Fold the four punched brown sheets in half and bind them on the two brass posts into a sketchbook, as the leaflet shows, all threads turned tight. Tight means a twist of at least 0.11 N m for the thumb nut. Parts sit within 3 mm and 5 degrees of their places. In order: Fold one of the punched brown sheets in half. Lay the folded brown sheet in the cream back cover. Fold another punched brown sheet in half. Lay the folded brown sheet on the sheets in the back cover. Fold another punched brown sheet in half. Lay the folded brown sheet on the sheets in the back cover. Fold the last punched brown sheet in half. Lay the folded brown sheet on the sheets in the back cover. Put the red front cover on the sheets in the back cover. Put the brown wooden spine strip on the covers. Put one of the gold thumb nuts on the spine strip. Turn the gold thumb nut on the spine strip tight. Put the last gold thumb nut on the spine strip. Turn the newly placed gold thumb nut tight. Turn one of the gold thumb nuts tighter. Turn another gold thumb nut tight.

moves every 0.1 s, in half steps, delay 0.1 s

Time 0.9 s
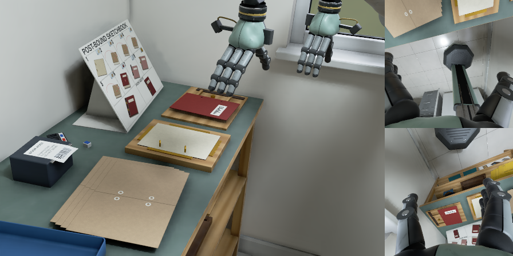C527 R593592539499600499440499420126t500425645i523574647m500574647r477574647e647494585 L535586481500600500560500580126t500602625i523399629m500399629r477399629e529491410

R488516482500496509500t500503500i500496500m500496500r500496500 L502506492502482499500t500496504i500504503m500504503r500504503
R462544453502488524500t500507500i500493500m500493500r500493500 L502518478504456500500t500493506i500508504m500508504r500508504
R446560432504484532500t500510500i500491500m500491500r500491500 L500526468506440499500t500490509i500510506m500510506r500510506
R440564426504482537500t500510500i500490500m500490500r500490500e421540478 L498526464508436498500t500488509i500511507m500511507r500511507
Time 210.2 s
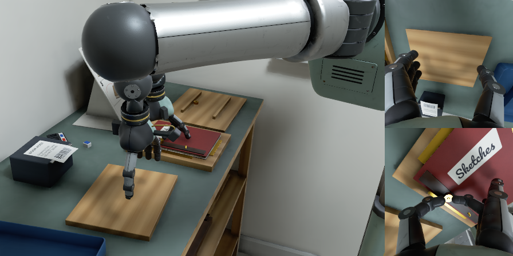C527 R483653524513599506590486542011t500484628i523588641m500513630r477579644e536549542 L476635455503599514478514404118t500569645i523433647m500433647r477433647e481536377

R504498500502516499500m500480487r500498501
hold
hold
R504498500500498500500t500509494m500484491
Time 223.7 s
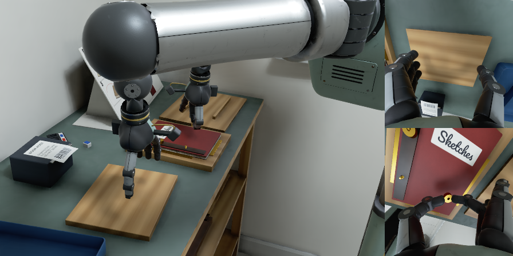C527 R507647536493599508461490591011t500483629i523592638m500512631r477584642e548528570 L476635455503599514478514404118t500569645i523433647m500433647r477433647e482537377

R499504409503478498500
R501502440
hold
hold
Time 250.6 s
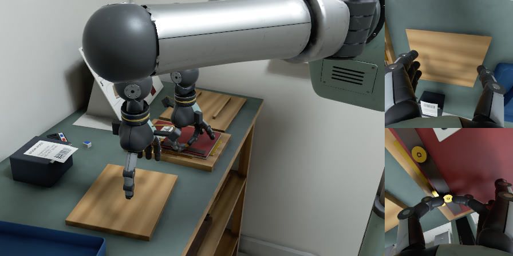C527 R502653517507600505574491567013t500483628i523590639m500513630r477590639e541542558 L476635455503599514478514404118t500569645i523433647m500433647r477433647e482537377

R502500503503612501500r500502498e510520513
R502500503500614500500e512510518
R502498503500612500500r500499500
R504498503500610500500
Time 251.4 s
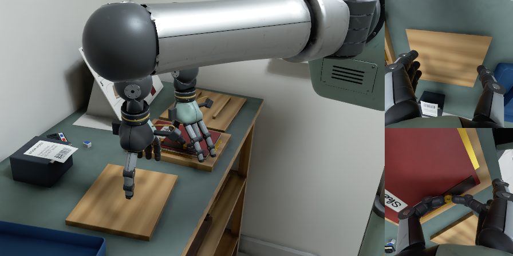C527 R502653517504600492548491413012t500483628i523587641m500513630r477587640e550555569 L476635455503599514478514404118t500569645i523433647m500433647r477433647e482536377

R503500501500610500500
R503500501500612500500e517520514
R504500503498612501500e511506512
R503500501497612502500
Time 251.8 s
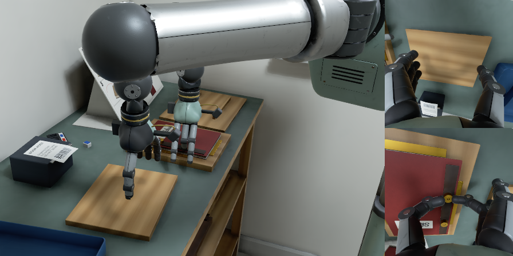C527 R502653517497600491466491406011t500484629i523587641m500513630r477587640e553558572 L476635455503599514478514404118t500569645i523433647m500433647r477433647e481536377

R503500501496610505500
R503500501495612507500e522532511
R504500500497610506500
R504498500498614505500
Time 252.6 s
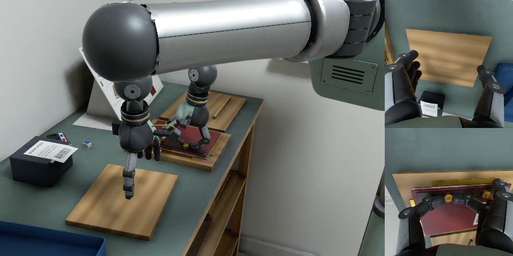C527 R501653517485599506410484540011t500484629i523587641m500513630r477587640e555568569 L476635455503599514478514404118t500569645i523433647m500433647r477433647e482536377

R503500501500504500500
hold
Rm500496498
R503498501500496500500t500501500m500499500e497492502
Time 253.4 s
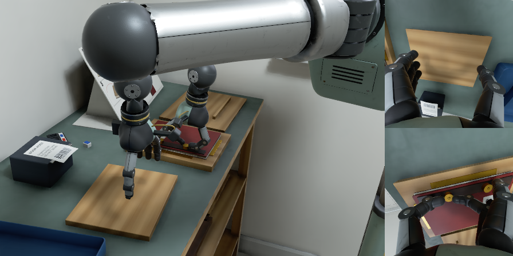C527 R502653517485599507410484540013t500483629i523587641m500514630r477587640e553564569 L476635455503599514478514404118t500569645i523433647m500433647r477433647e481536377

R503500501498410501500t500497500i500501499m500504500r500501499
R504498503499390498500t500496500i500505497m500506500r500505497e507464526
R503498501500384496500t500497500i500508495r500508495
R503498501502388495500i500508495
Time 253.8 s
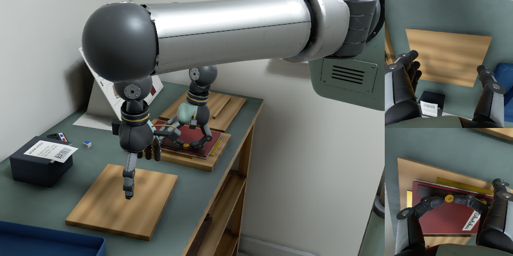C527 R502653517485599497404485476020t500480629i523590639m500518630r477589639e554556574 L476635455503599514478514404118t500569645i523433647m500433647r477433647e482536377

R503500501503390494500i500508494m500501500r500508495
R502500499504388495500i500507494r500507495
R502498499503388496500i500506495r500506495
R503498501502386499500r500503497
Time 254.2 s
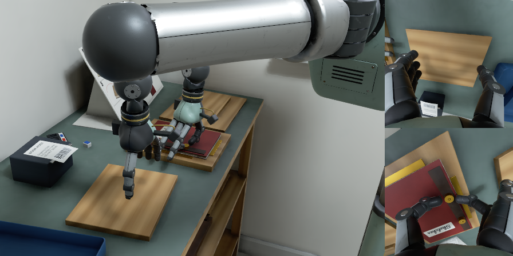C527 R502653517496600492455490411023t500479629i523599632m500520630r477599632e550550571 L476635455503599514478514404118t500569645i523433647m500433647r477433647e482536377

R504500503500386500500r500504496
R503498501500384500500i500501499r500504496e473460469
R503498501498386501500
R503498501498386501500
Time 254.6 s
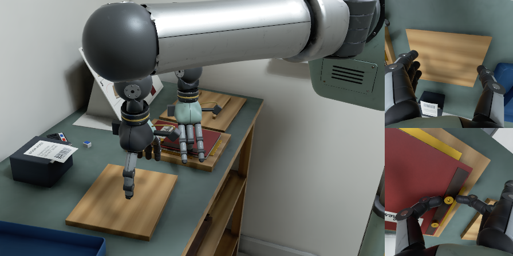C527 R502653517503600492538491408023t500479629i523602630m500520630r477599633e545542566 L476634455503599514478514404118t500569645i523433647m500433647r477433647e481536377

R503500501498384501500
R503498501500386500500e472464454
R503498501500386500500r500504496
R503498501498386501500e482476464
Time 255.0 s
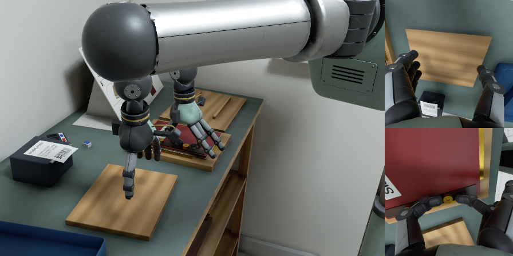C527 R502653517509600497595491470023t500479629i523602629m500520630r477598633e540535557 L476635455503599514478514404118t500569645i523433647m500433647r477433647e482536377

R503498501498386501500
R503498501498386501500e489486472
R503498501498386501500r500504496e494496485
R504500500498384501500e498504497
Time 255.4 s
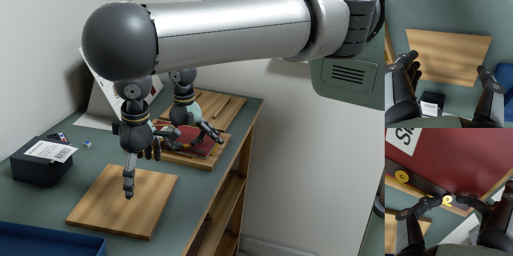C527 R502653517507600504584491554024t500479629i523602629m500520630r477598633e538531552 L476635455503599514478514404118t500569645i523433647m500433647r477433647e481536377

R503498501500386500500e499506503
R503498501502386499500e498502497
R504498500503386501500r500504496e497492490
R502498499505386502500e500500500
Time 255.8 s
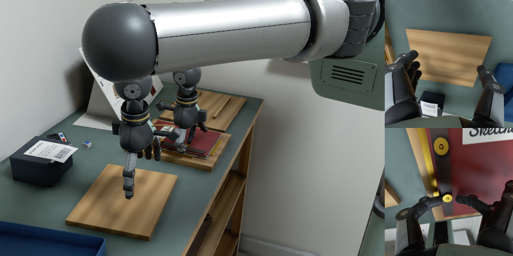C527 R502653518501600510513490599024t500479629i523602629m500520630r477598634e538530551 L476635455503599514478514404118t500569645i523433647m500433647r477433647e481536377

R503496501508388502500e505514513
R504498503505426502500
R504498503503472501500r500504496
hold
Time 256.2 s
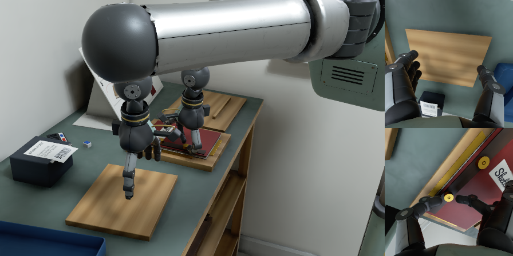C527 R502653518493599513450485586024t500479629i523602629m500520630r477597634e538531553 L476635455503599514478514404118t500569645i523433647m500433647r477433647e481536377

hold
hold
Rr500504497
Rt500503500m500498500r500506495
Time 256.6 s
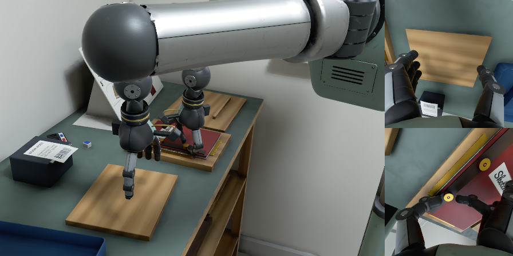C527 R502653518493599513450485585024t500479629i523602629m500520630r477597634e538531553 L476635455503599514478514404118t500569645i523433647m500433647r477433647e482536377

R500500500498502501500t500505500m500495500
R500500500498504501500
R502500499500506500500t500504500m500495500
R503498501500506500500t500503500m500495500
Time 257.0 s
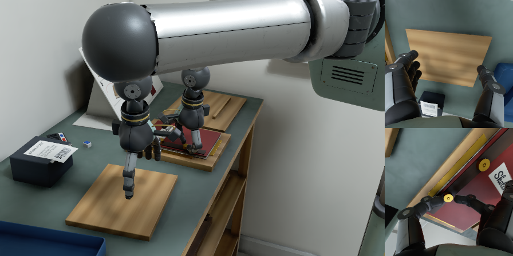C527 R502653518493599513451486586016t500482629i523602629m500516630r477602630e538532553 L476635455503599514478514404118t500569645i523433647m500433647r477433647e481536377

R503498501500506500500t500498500m500495500
R503498501500506500500t500502498i500499501m500495497r500499501
R503500501500508500500t500507495i500495505m500488492r500496503
R503500501498518501500t500506496i500494505m500491494r500494505
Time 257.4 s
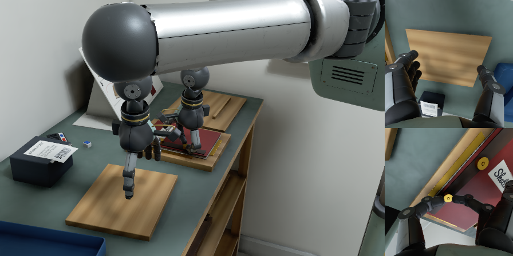C527 R502653518494599513456486589012t500483629i523602630m500513630r477602629e538532553 L476635455503599514478514404118t500569645i523433647m500433647r477433647e481536377

R503500501497540499500t500506498i500494505m500493497r500495504
R503500501499560498500i500495504m500492496r500494505
R503502501500568500500t500506497i500495504m500491496r500494504
R503502501500568500500t500507496m500490495r500496503
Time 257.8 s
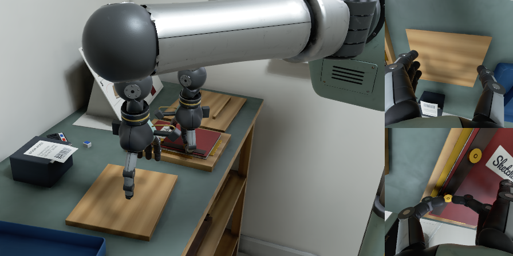C527 R502653518499599513488487598011t500484629i523595635m500512630r477595635e539536554 L476635455503599514478514404118t500569645i523433647m500433647r477433647e481536377

R503502501500568500500
R503502501500570500500t500508496m500488494r500497502
R503500501500570500500
R501500502503568501500t500509495m500487493
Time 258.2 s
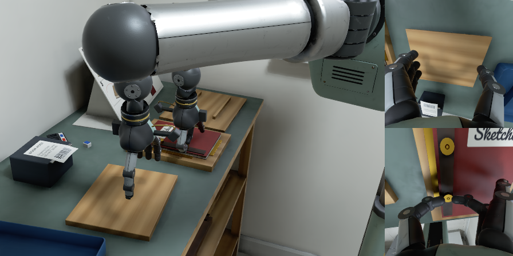C527 R502653517505599511539488591011t500484628i523592638m500512630r477591638e539542555 L476635455503599514478514404118t500569645i523433647m500433647r477433647e481536377

R501500502503568501500t500510495m500486493r500497502
R501500502500566500500i500499501m500485492r500497502e499508498
R504500503500568500500
R504500503502568499500t500511494m500483491r500497501e505508504
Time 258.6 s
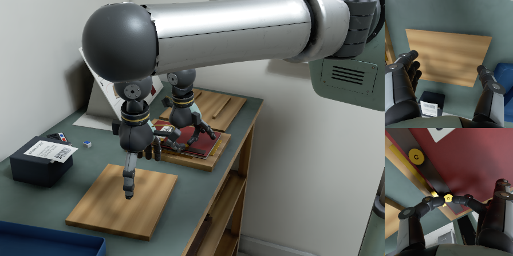C527 R502653517510599507579487560011t500484629i523592638m500512630r477588640e540544556 L476634455503599514478514404118t500569645i523433647m500433647r477433647e481536377

R504500503502568499500t500512493m500482490r500498501e501500502
R504498503500568500500t500513493m500482489r500497502
R504498503500568500500t500513492m500481488r500496502
R502500503500568500500
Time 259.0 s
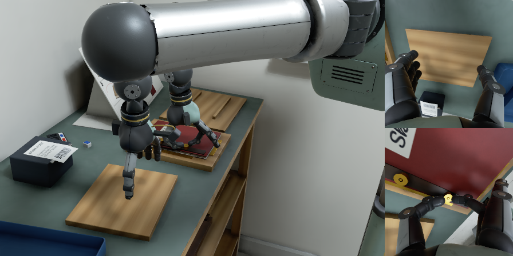C527 R502653517513599501598487513011t500484629i523591639m500512630r477585642e542546559 L476635455503599514478514404118t500569645i523433647m500433647r477433647e481536377

R502500503502568499500t500514491i500499501m500480487e510510513
R504500503502566499500i500498501r500497501e506496510
R505500504502566499500
R505500504500556500500
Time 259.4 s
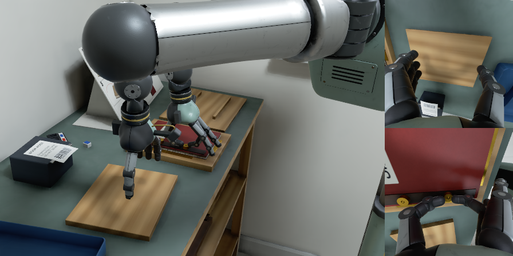C527 R502653517512599495592487463011t500484629i523589640m500512630r477580644e544548562 L476634455503599514478514404118t500569645i523433647m500433647r477433647e481536377

R505500504500532500500i500496502m500479486r500498501
hold
Ri500495503
Ri500495503
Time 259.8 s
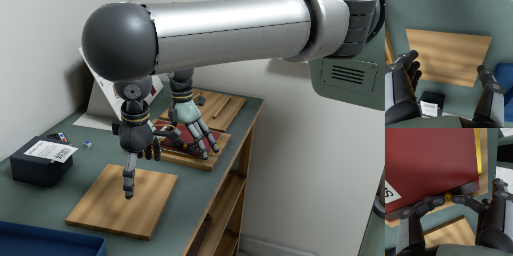C527 R502653517511599492582487445011t500484629i523586642m500512630r477578645e545549564 L476635455503599514478514404118t500569645i523433647m500433647r477433647e481536377

R505500504503498501500t500509495i500498501m500487493
R505500504506496506500t500502499i500502499m500497499
R506500503505494509500t500499500m500500501
R505500504503492505500m500501500
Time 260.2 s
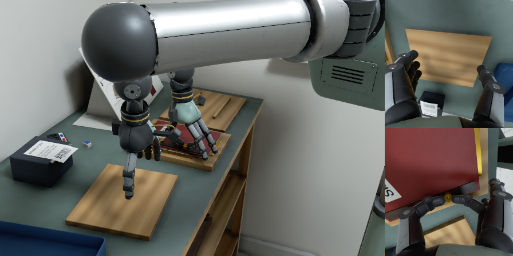C527 R502653517509599494583489445011t500484629i523583643m500512630r477578645e545549564 L476635455503599514478514404118t500569645i523433647m500433647r477433647e481536377

R505500504500478500500t500499500i500501499m500502500
R504500503500442500500t500498500m500502500
R502500499500412500500t500495500m500505500
R502500499498402501500t500493500i500508495m500507500r500511494
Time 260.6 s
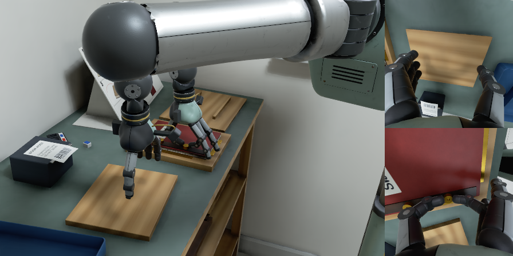C527 R502653518509600498596491474015t500482629i523585642m500514630r477578645e543545561 L476635455503599514478514404118t500569645i523433647m500433647r477433647e481536377

R503498498498402501500t500495500i500512492m500505500r500514492e482462471
R503496501498402501500t500499500i500513491m500502500r500514492
R503498501498402501500t500501500i500510493r500512492
R503500501500400500500t500502500i500506495r500509493
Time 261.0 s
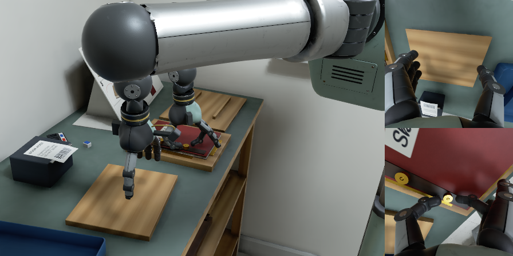C527 R502653517508600504588491546025t500477629i523598633m500520631r477592637e540538556 L476635455503599514478514404118t500569645i523433647m500433647r477433647e481536377

R504498503501400502500r500508494
R503498501498402501500i500502498
R503498501500402500500r500504497e494476485
R503498501503402501500i500503497e497492490
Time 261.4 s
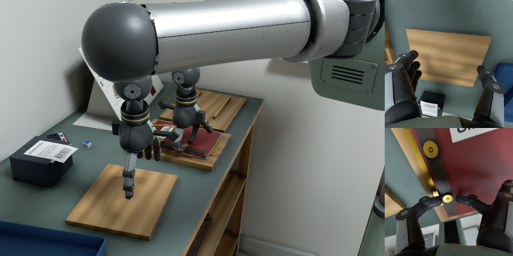C527 R502653518503600508533491594023t500479629i523600631m500520631r477601630e538531552 L476635455503599514478514404118t500569645i523433647m500433647r477433647e481536377

R503498501504416500500e500508500
R503498501503456501500
R503498501
R503498501500500500500
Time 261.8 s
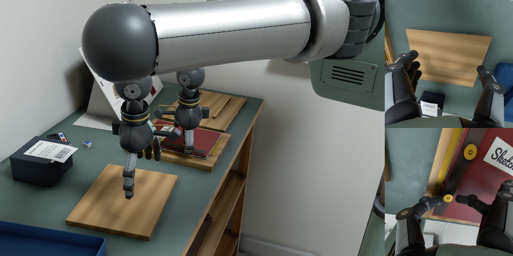C527 R502653518498599511485488598023t500479629i523600631m500520631r477602629e538532552 L476635455503599514478514404118t500569645i523433647m500433647r477433647e481536377

hold
hold
R504500500502502499500t500503500i500502498m500497500
R504502500503504501500t500505500m500495500
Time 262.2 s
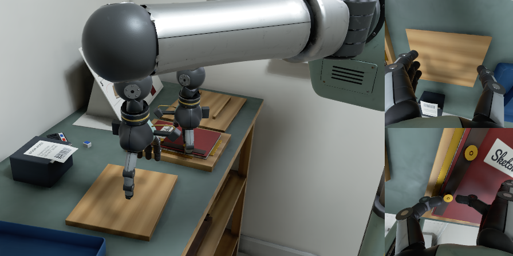C527 R502653517498599511485488598023t500479629i523600631m500520631r477602629e538532552 L476635455503599514478514404118t500569645i523433647m500433647r477433647e481536377

R503502501503506501500m500495500
R503500501500506500500t500504500i500503497m500495500
R502498499500506500500t500501500m500495500
R503498501500506500500t500500499i500503497m500496498
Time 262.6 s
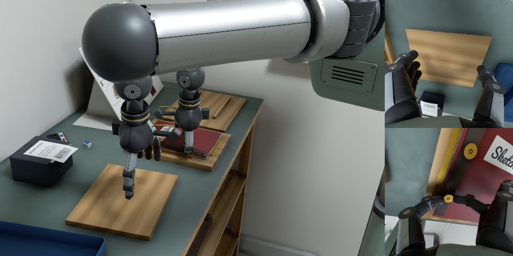C527 R502653517499599513490487599014t500483629i523599632m500515631r477602629e537532551 L476635455503599514478514404118t500569645i523433647m500433647r477433647e481536377

R503498501500508500500t500505496i500501499m500489493r500496504
R503498501500512500500t500511493i500498502m500482488r500494505
R502498499501534502500t500512492i500495504m500481488r500494505
R503498501501556502500t500514492i500494504m500480488r500494505
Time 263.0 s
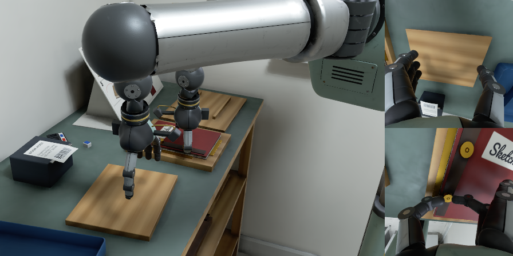C527 R502653518500599513499487599012t500483629i523597634m500513630r477598633e538534551 L476635455503599514478514404118t500569645i523433647m500433647r477433647e481536377

R503498501500566500500i500494504r500494505
R503498501500568500500i500494504r500493505
R503500501502568499500t500514491i500493504
R504500503502562499500i500493504
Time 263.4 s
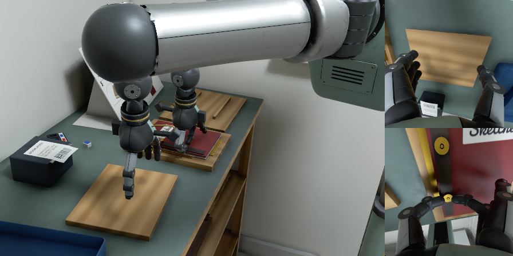C527 R502653517506599511546487588011t500483629i523589639m500512630r477591639e538539553 L476635455503599514478514404118t500569645i523433647m500433647r477433647e482536377

R504500503501540502500i500495503r500497502
Ri500495503r500496502
hold
hold
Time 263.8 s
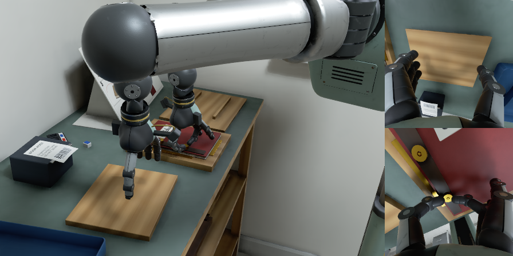C527 R502653517508599509566488574011t500483629i523582643m500512630r477586642e539541554 L476635455503599514478514404118t500569645i523433647m500433647r477433647e481536377

R502498503502528499500i500499500r500496502
R501498502502558499500
R501496502500570500500i500499500r500496502
R502496503500564500500i500498501r500497501
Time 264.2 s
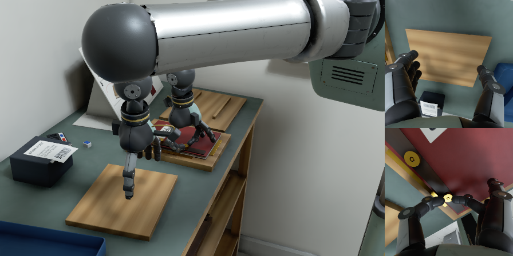C527 R502653517511599507584487553011t500483629i523580644m500512630r477582643e540544556 L476635455503599514478514404118t500569645i523433647m500433647r477433647e481536377

R502498503500540500500
Ri500498501r500497501
hold
hold
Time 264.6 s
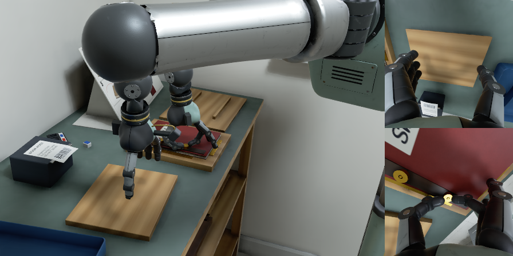C527 R502653517512599504594487531011t500483629i523579645m500512630r477579645e541546557 L476635455503599514478514404118t500569645i523433647m500433647r477433647e481536377

R502498503500528500500e501498502
R502498503502558499500e506496506
R503496505502568499500
R503498505500564500500
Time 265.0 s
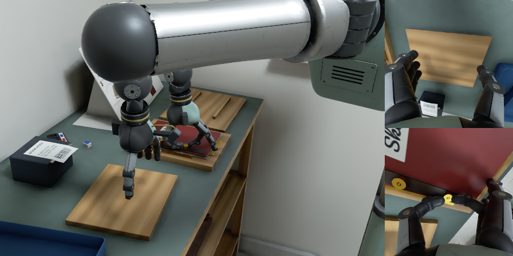C527 R502653517513599500599487504011t500483629i523578645m500512630r477578645e542546559 L476635455503599514478514404118t500569645i523433647m500433647r477433647e481536377

R503498505500542500500
hold
R505498504
hold
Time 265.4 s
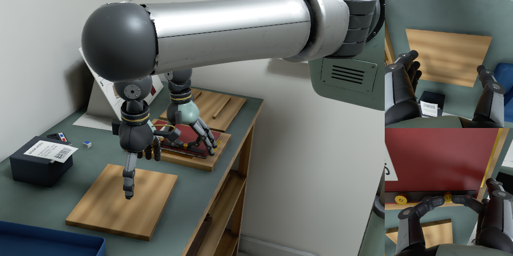C527 R502653517513599497597487480011t500483629i523578645m500512630r477578645e543548561 L476635455503599514478514404118t500569645i523433647m500433647r477433647e481536377

R505498504500504500500
R505498504502524499500
R505498504503546501500e501494506
R505498504501556502500
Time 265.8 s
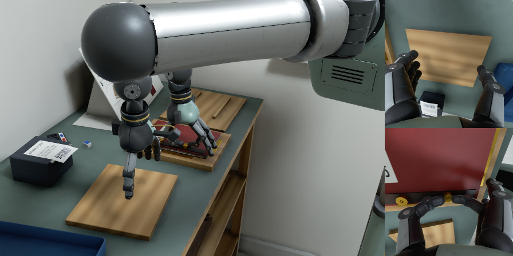C527 R502653517513599496594487468011t500483629i523578645m500512630r477578645e543548562 L476635455503599514478514404118t500569645i523433647m500433647r477433647e481536377

R505498504500554500500
R505498504499532498500
R505500504500510500500
hold
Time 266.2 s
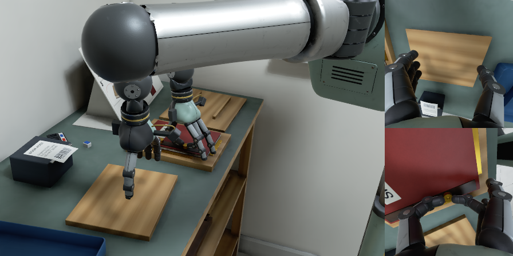C527 R502653517510599492580487441011t500483629i523578645m500512630r477578645e545549564 L476635455503599514478514404118t500569645i523433647m500433647r477433647e481536377

hold
R505498504504498503500t500511493m500485491
R505498504506496506500t500504498m500494498
R505498504505494504500t500499500m500500501
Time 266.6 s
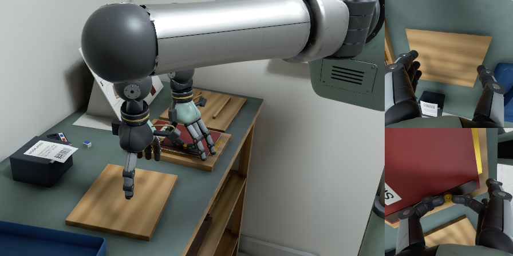C527 R502653517509599493580489442011t500483629i523578645m500512630r477578645e545549565 L476635455503599514478514404118t500569645i523433647m500433647r477433647e481536377

R505498504502486503500m500501500
R505498504501452502500t500498500
R504500503500416500500m500501500e480468472
R502498499498402501500t500496500m500504500
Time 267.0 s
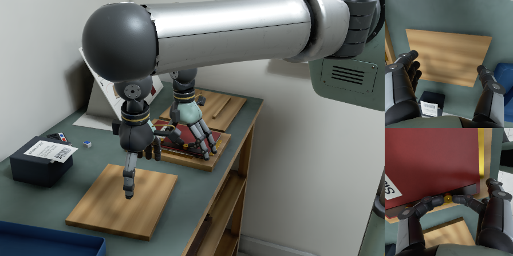C527 R502653518508600497593491464014t500482629i523578645m500513631r477578645e543545562 L476635455503599514478514404118t500569645i523433647m500433647r477433647e481536377

R501498497498398501500t500494500i500508496m500507500r500508496
R502498499498400501500t500496500i500514492r500516491
R503498501498400501500t500499500i500515491m500503500r500516490
R504498503500400500500t500501500i500513491r500515490
